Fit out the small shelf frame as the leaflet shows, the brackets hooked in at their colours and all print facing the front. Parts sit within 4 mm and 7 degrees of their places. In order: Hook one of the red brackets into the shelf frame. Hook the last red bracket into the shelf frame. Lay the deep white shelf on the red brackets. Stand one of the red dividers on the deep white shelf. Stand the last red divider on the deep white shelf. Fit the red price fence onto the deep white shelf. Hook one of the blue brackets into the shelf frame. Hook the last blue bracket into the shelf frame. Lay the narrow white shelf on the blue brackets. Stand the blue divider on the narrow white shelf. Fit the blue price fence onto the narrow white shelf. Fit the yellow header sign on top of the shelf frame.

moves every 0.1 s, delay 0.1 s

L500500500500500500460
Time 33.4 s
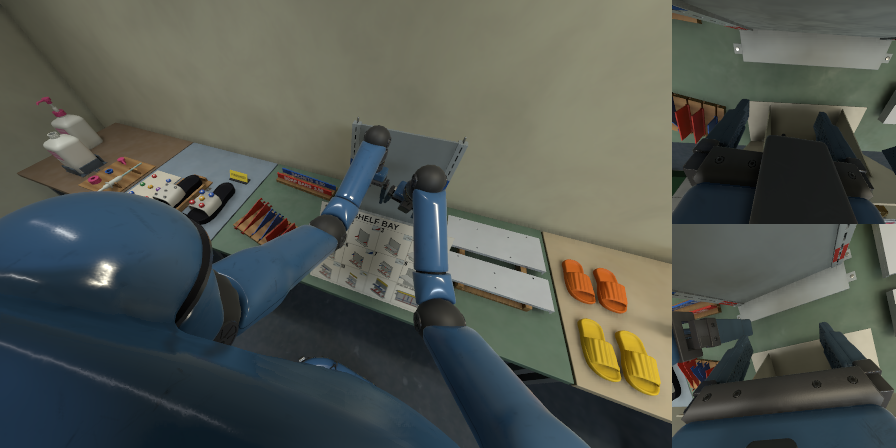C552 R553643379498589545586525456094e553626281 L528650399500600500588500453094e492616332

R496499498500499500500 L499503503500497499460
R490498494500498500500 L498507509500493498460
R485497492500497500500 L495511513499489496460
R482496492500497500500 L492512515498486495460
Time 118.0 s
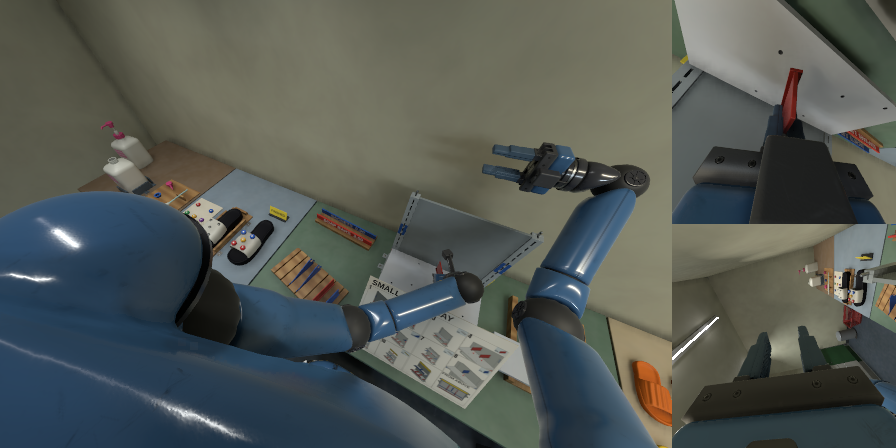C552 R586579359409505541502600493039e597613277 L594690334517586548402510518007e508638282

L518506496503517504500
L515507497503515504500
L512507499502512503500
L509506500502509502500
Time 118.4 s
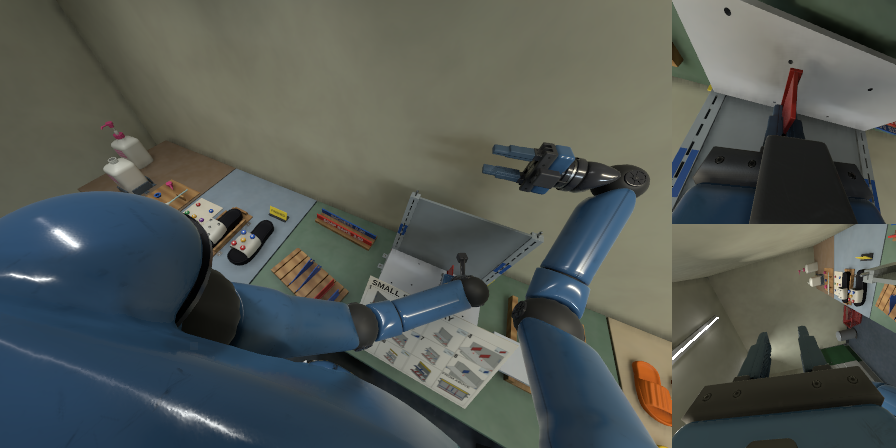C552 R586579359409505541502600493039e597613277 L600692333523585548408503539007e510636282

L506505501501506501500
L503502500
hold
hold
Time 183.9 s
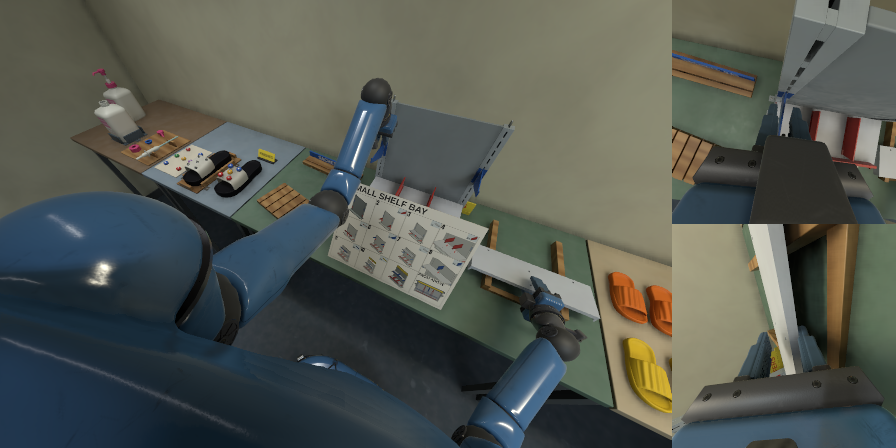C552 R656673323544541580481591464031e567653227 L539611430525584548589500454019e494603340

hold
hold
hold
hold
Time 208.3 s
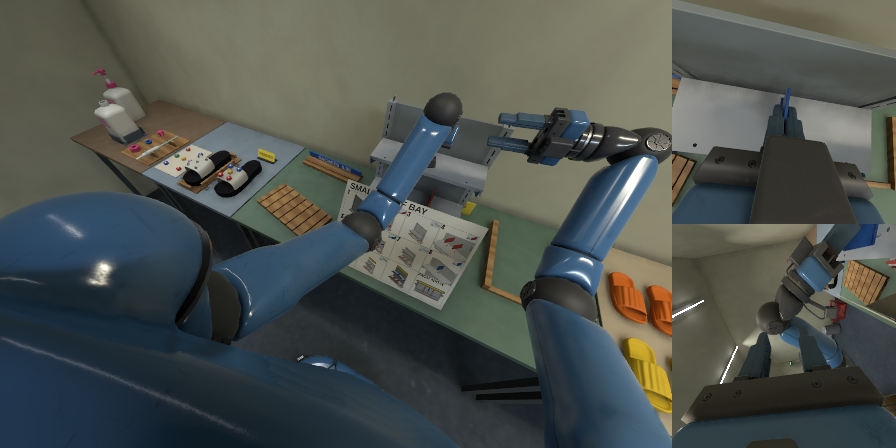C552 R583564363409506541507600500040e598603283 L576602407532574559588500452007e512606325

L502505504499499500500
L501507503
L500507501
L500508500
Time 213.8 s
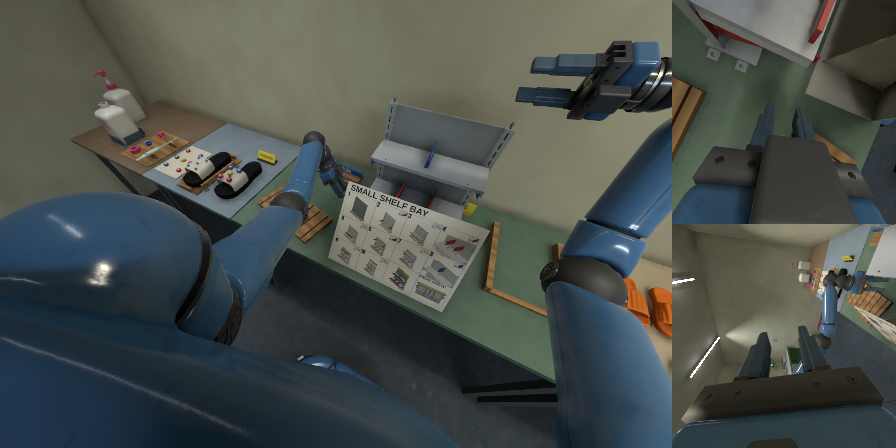C552 R579538357411510544521595521040e601591287 L506660414545588483471496404028e468608345

B517515500
B519517500
B521519499
B523521499
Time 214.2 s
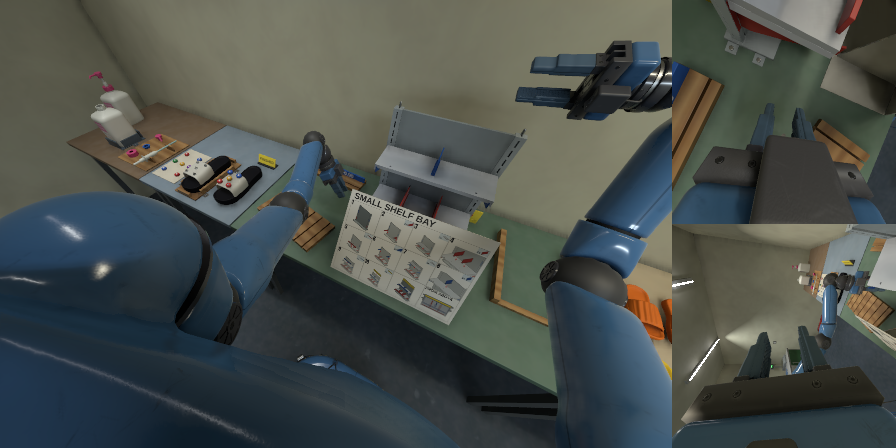C552 R579538357411510544521595521040e602590285 L506661414545587482471495404028e468608343

B525523500
B526525500
B528526500
B529527500
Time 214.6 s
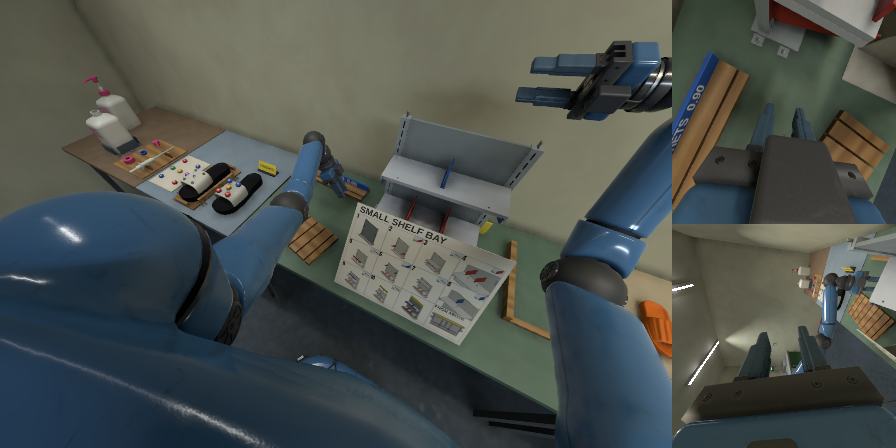C552 R579538357411510544521595521040e602590285 L506661414545587482471495404028e468608343

B530527500
B530527499
B530528500
B530528500
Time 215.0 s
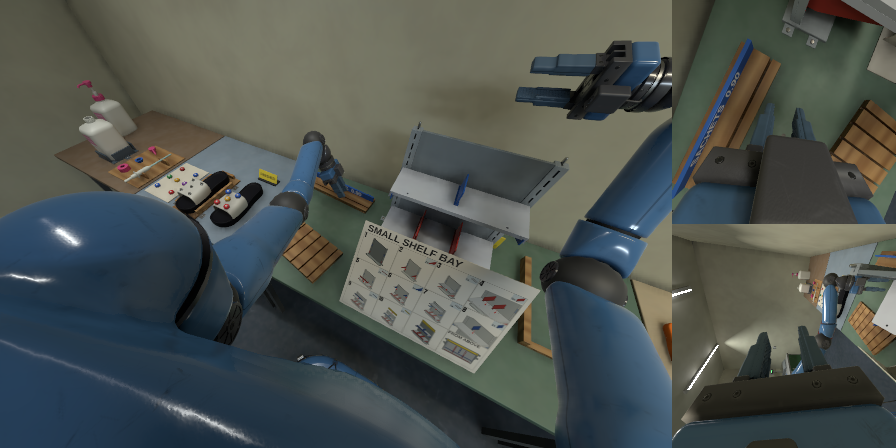C552 R579538357411510543521595521040e602590285 L506661413545587482471495404028e469608342

B529527500
B529526500
B527525500
B526524499
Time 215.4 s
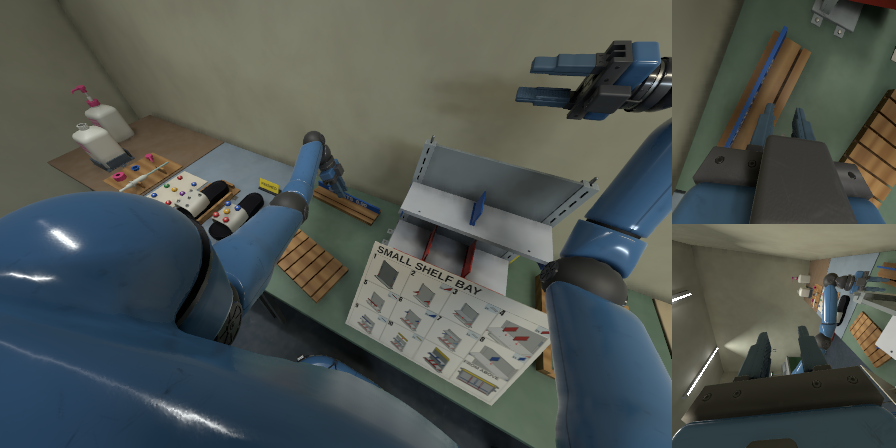C552 R579538357411510543521595521040e602590285 L506661413545587482471495404028e469608342

B524522499
B522520500
B519518500
B517516500
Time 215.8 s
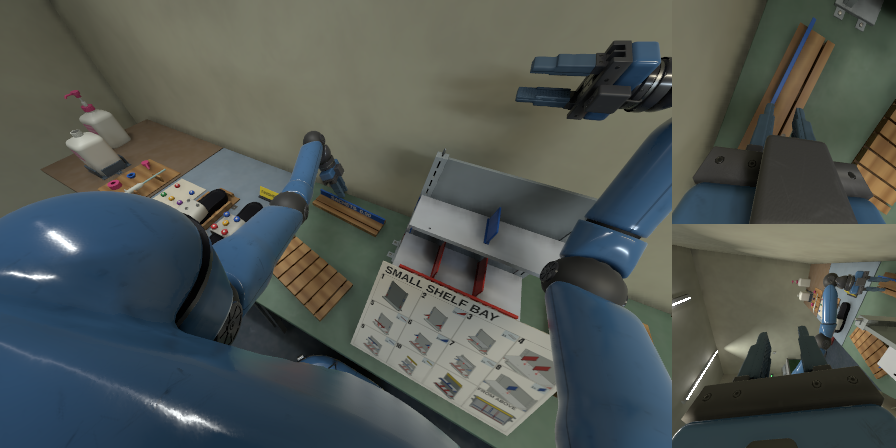C552 R579538357411510543521596521040e602590285 L506661413545587482471495404028e468608343

B515513500
B512511500
B509508500
B506505500
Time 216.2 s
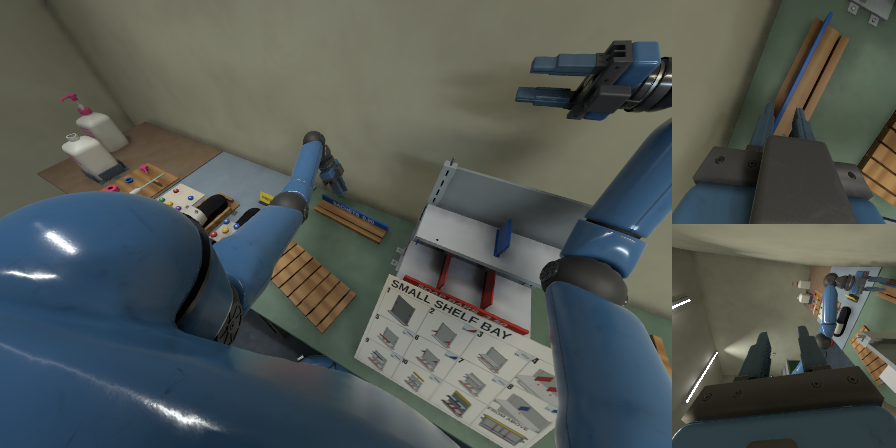C552 R579538357411510543521596521040e601590286 L506661413545587482471495404028e468608344

hold
hold
hold
hold
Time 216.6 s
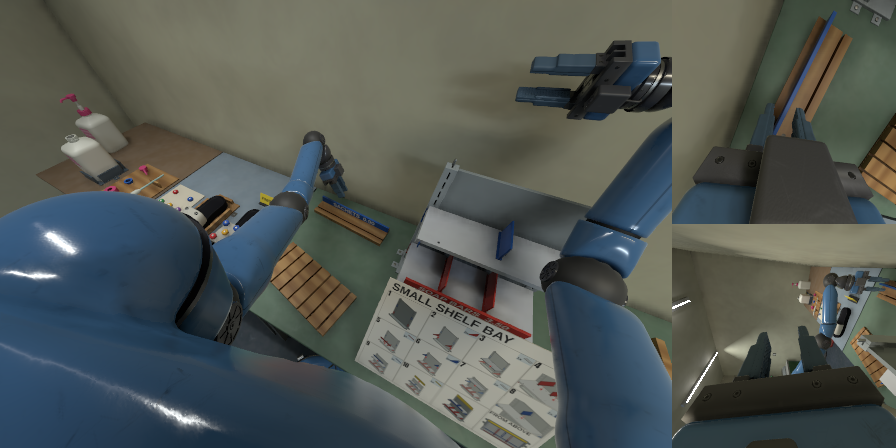C552 R579538357411510543521596521040e601590287 L506661413545587482471495404028e468608345

hold
hold
L507499495500504499500
L515497487501508499500
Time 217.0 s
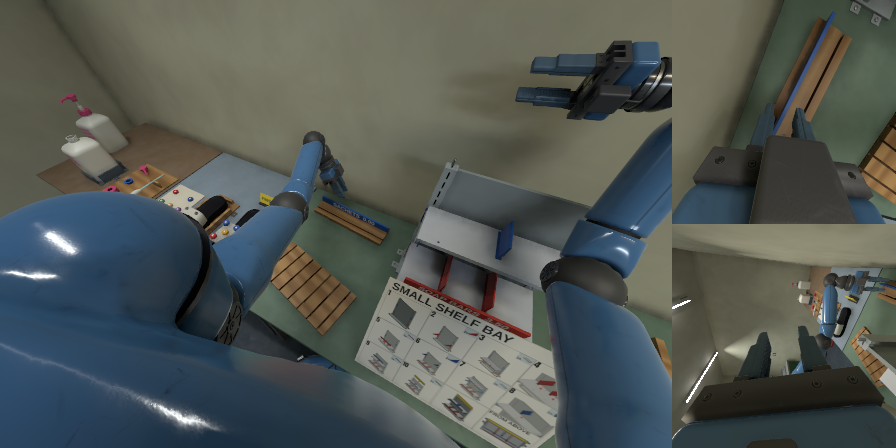C552 R579538357411510543521596521040e601590286 L507661412545587481469496405028e469609344

L524495480501511498500
L529494476501514498500
L528494477501514498500
L523496481501511498500
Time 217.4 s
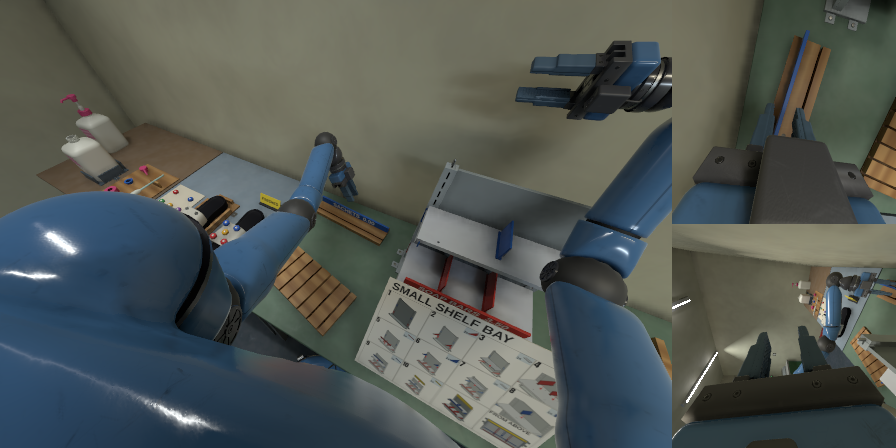C552 R579538357411510543521595521040e601590287 L517659405544587475454498411028e473612342

L515498487500508498500
L509498492500505499500
L504498496
L501499498500501500500
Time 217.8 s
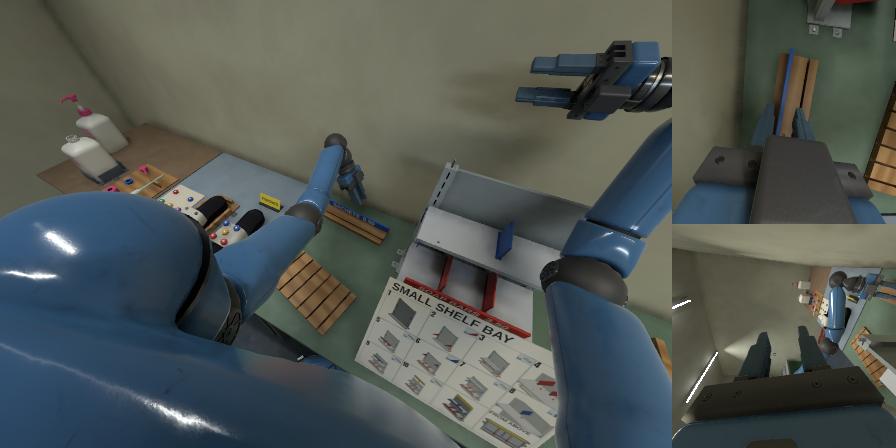C552 R579538357411510543521596521040e601590287 L523658400542586471445500417028e477614340

hold
hold
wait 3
L503510498501500499500
L506521495502500498500
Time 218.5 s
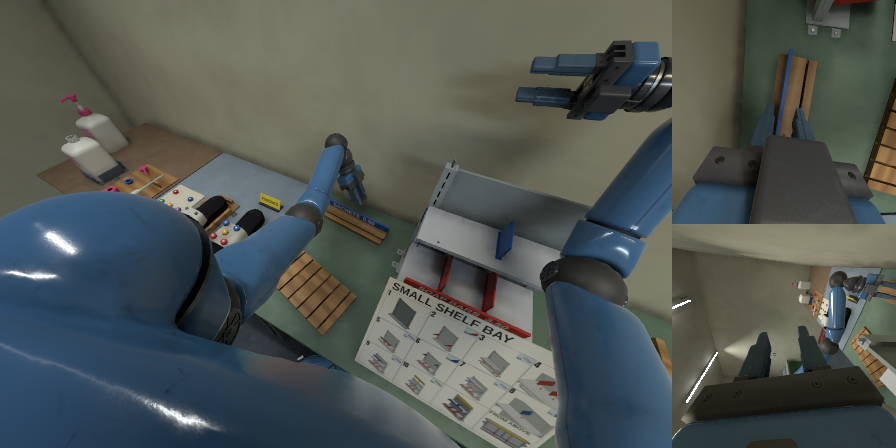C552 R579538357411510543521595521040e601590287 L523658399542586471444499417028e477614339

L507527494
L506527495501500499500
L506527495
L505525495
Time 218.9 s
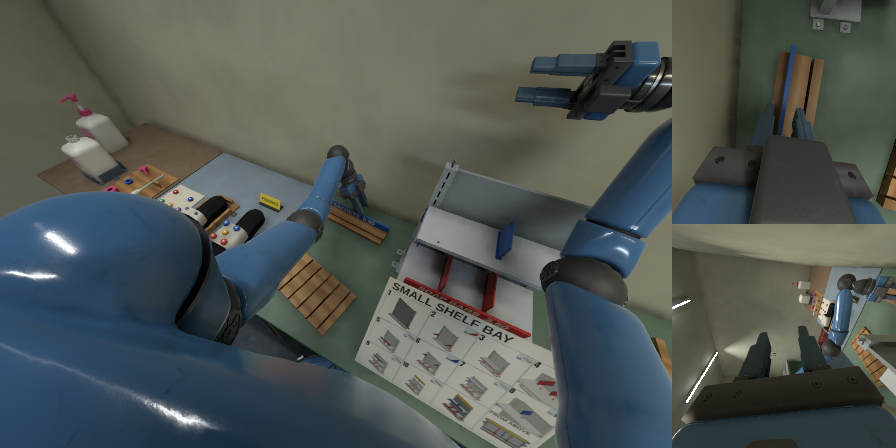C552 R579538357411510543521595521040e601590287 L526668397544586473444502417028e478617337

L504519497
L503514498
L502507499
hold
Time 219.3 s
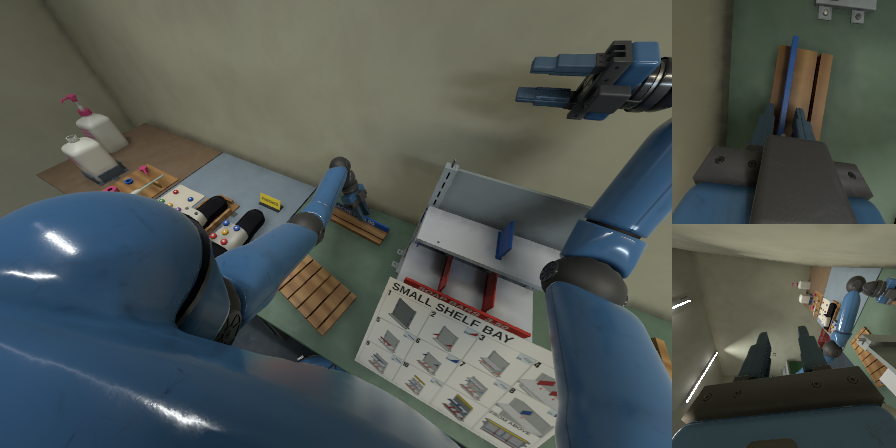C552 R579538357411510543521595521040e601590287 L528678396544585473444502417028e479618336

hold
hold
L500499500501500500472
hold
hold
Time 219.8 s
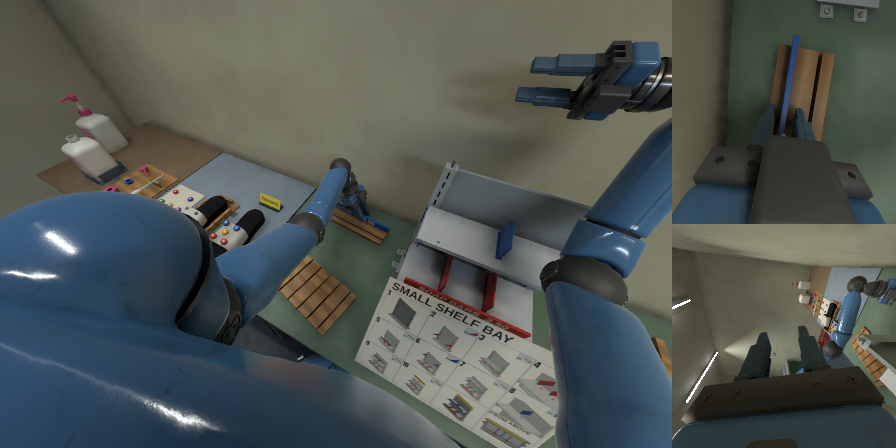C552 R579538357411510543521595521040e601590287 L528678396544586473444503417028e479619336

hold
hold
hold
hold
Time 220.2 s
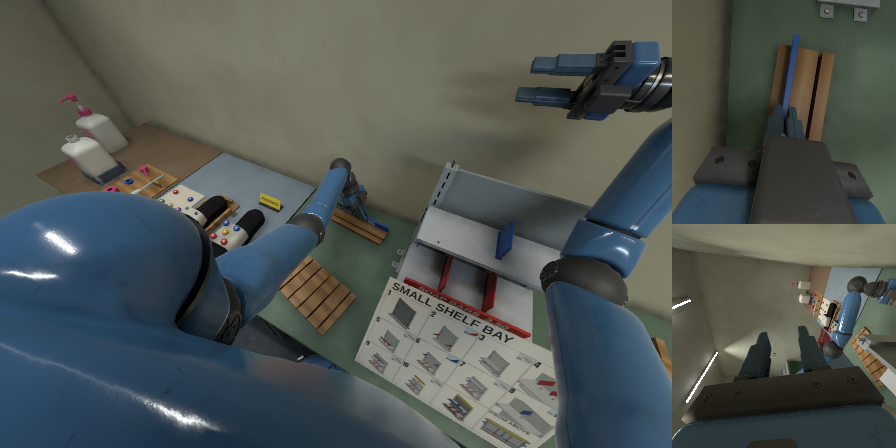C552 R579538357411510543521595521040e601590287 L528678396544586474444503417007e479619335

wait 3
R507491498501501499500 L500492500
R515481496501503499500 L500484500
R523471493502505499500 L502477499
R527465491503506498500 L506476497
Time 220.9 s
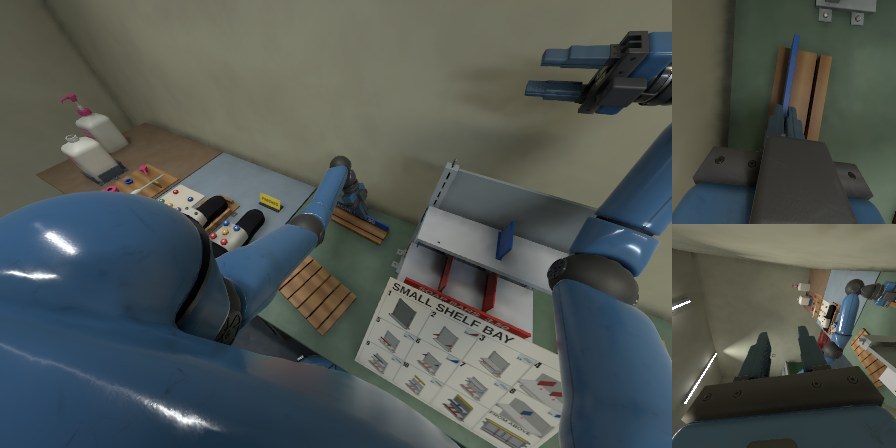C552 R583534356412511545522595521040e604587286 L528675396544586474444503417007e479619335

R526466492503505498500 L512480496500500501500
R522471494502505498500 L517487495
R515480496 L515493496500501501500
R509488497501502500500 L510497497
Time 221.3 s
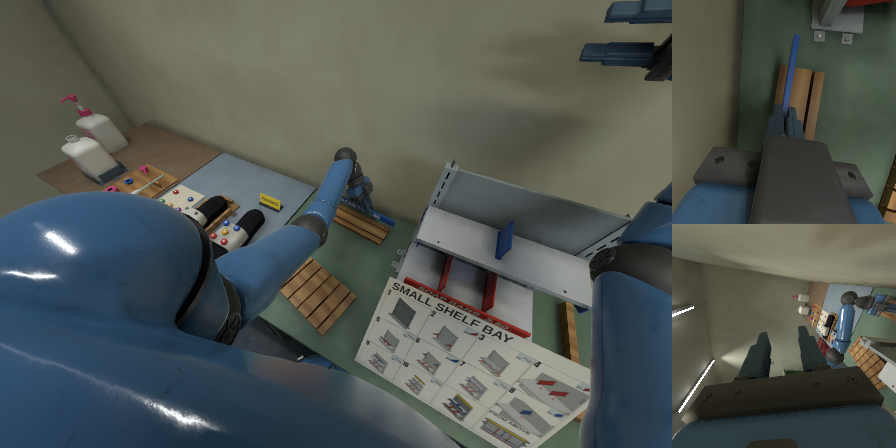C552 R594520354416511553527594523040e610575284 L533666395543586474444503417007e481619335

R504494499 L504499499
hold
hold
hold
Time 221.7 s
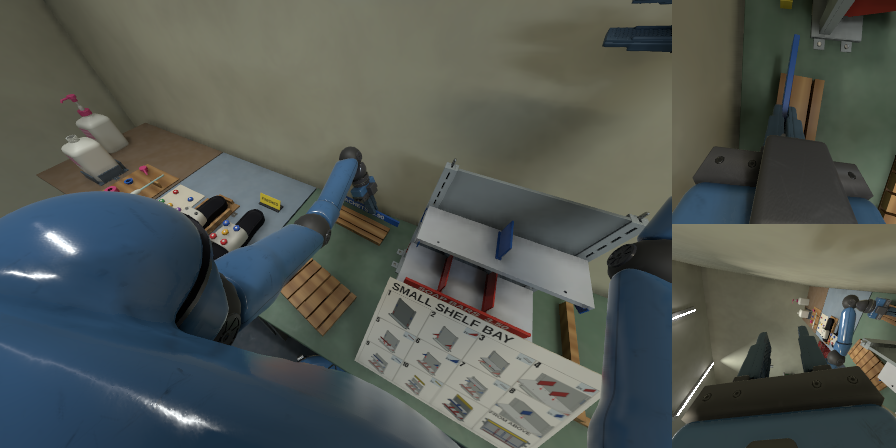C552 R596517353417511554527593523040e612572283 L535666394543586473444503418007e483618334

hold
hold
R500500499
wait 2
B499500500
B491500500
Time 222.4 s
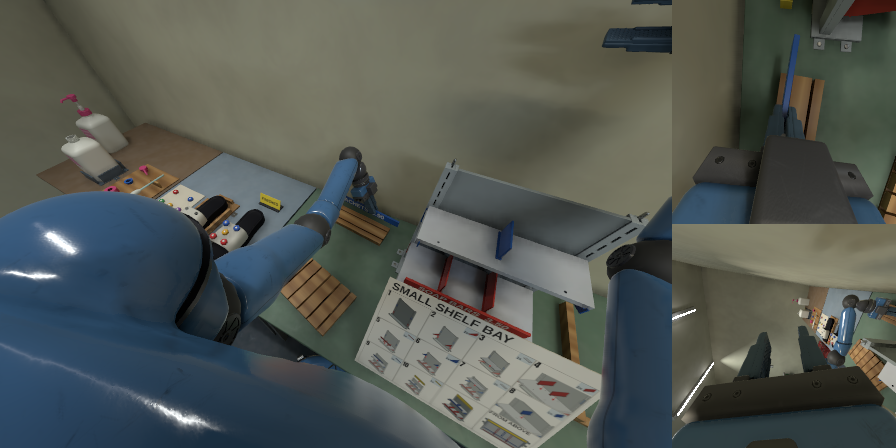C552 R596517353417511554527593523040e612573283 L535666394543586473444503418007e482618334

B477501500
B461501500
B450502500
B445502501
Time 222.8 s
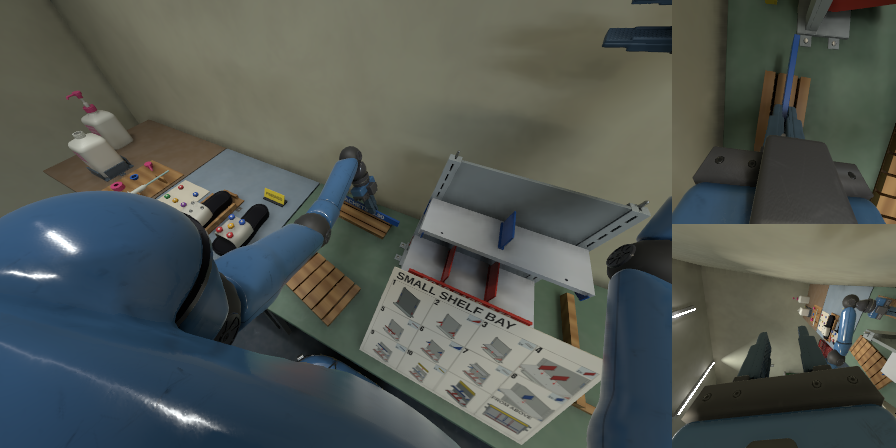C553 R596518353417511554527594522040e612572283 L535667393542586473443502418007e483618335

B448502501
B456501500
B468501500
B484500500
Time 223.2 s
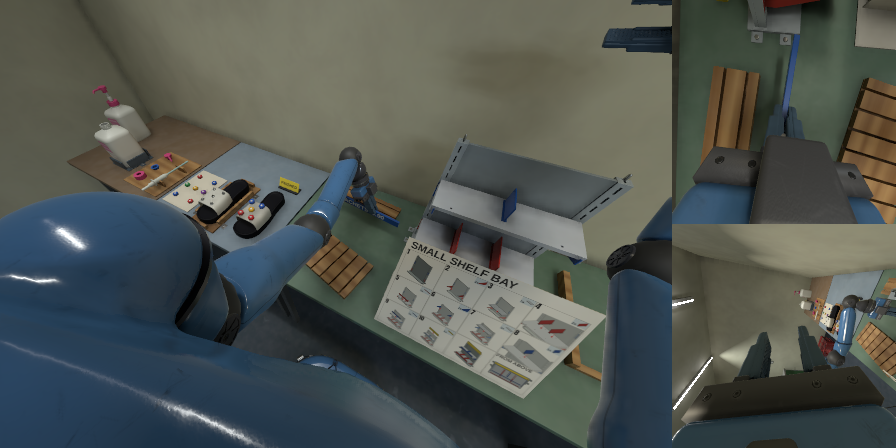C552 R596516353417511554528593524040e614573287 L536665395543586474444503417007e485618338

hold
hold
hold
hold
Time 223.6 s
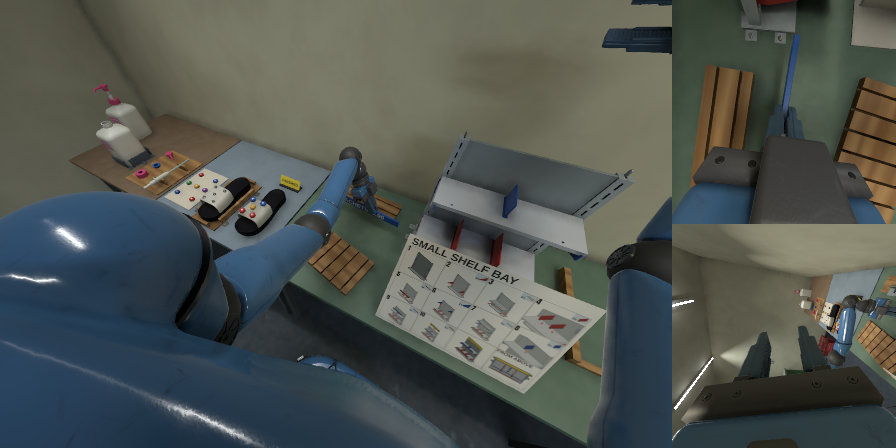C552 R596517353417511554527593523040e611573282 L535666394543586473444502418007e482618334

hold
hold
hold
hold
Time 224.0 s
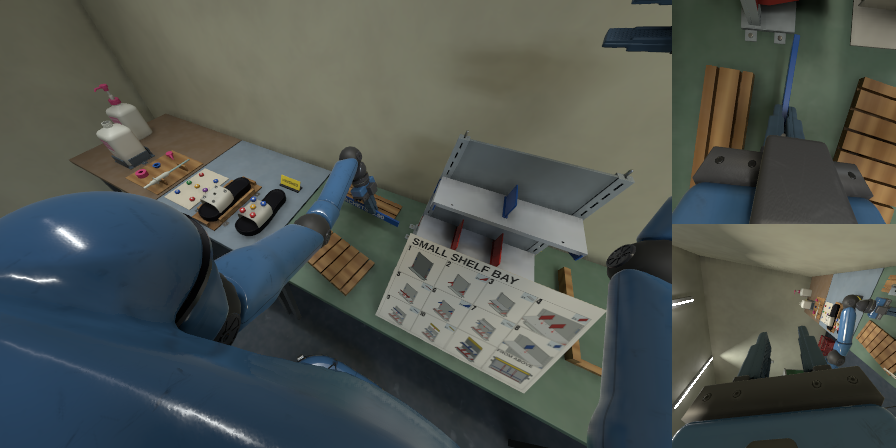C552 R596517353417511554527593523040e612573284 L536665394543586474444503418007e483618335

hold
L501498501
L502486500500499498500
L505472501500498495500
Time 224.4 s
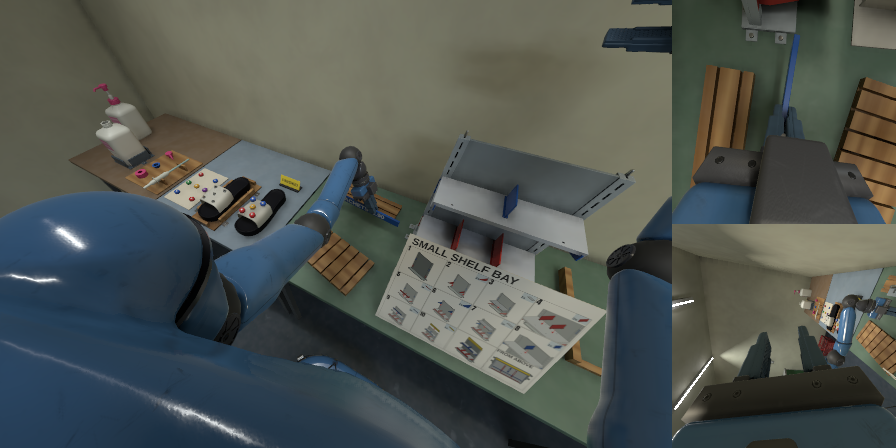C552 R596517353417511554527593523040e612572283 L536665394543586473444503417007e482618334

L509459502500497492500
L512448502499496490500
L512445502499496489500
L513445501499496490500
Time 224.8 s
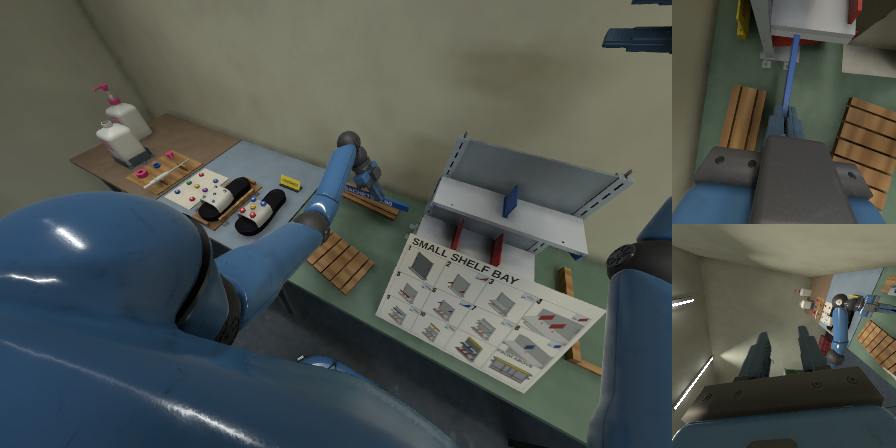C552 R596517353417511554527593523040e612573283 L540646395555580476449509415007e482617336

L515445499499496490500
L517445496499496490500
L520448491499497492500
L525452486499498494500
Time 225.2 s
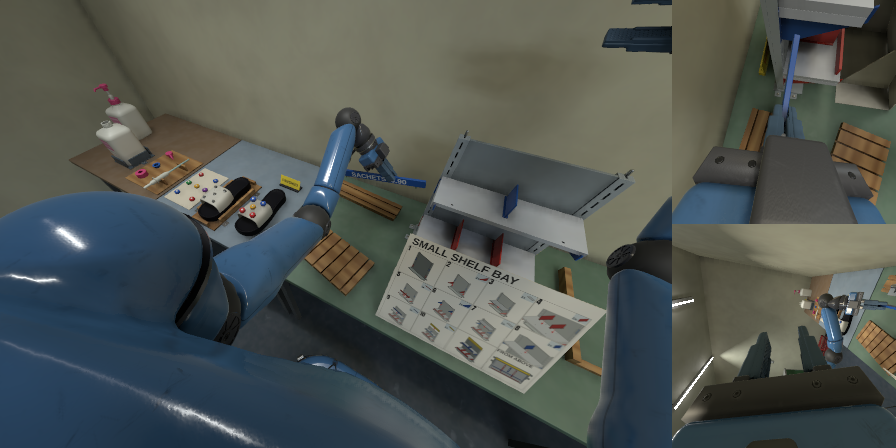C552 R596517353417511554527593523040e612573283 L547622394567571479456515411007e483614338

L531459479499498495500
L535467473
L538474470
L539478469499500500500
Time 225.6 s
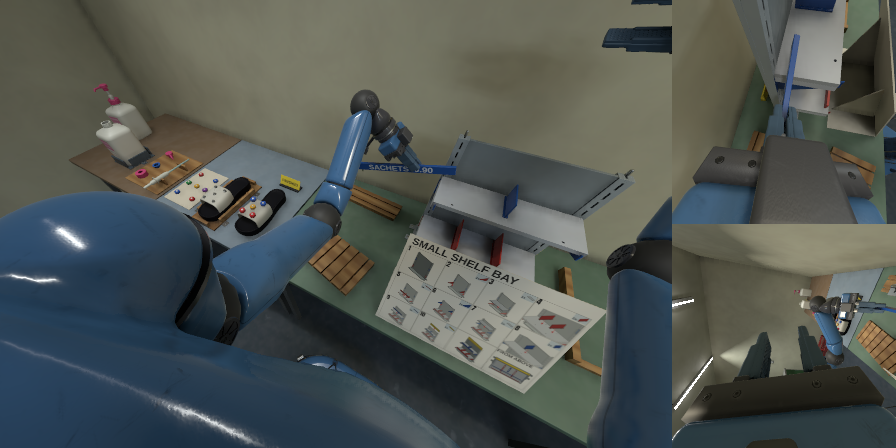C552 R596517353417511554527593523040e612572283 L561605384571567480459517410007e489611337

L539481467499500501500
L539483465499500502500
L539485465499500503500
L539486464500501503500
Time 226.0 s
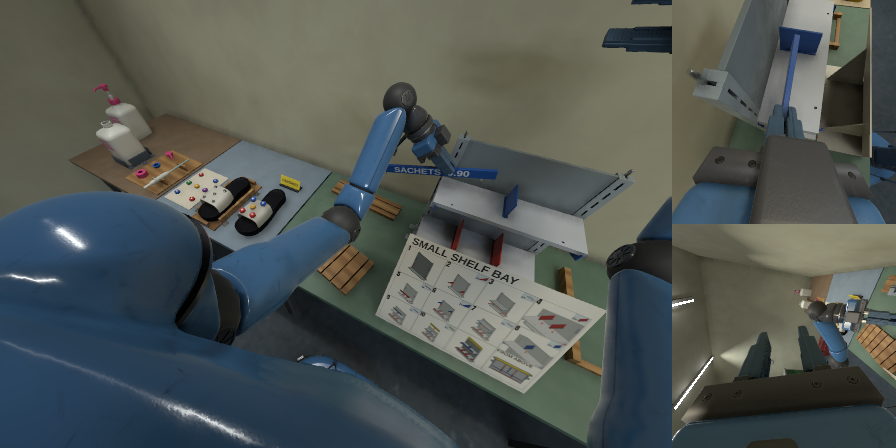C552 R596517353417511554527593523040e612573283 L578597370570568479459514410007e501608332

L538488463500501503500
L538491462499501504500
L537494462500501506500
L536499461500501508500
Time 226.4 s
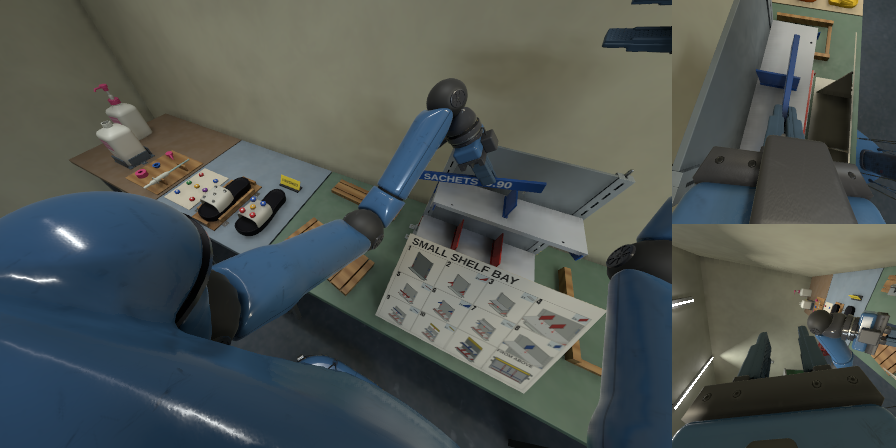C552 R596517353417511554527593523040e612573283 L596593354565572477457511410007e513604325

L536506461500501509500
L535512464501501510500
L531518471501501510500
L525520479501501508500
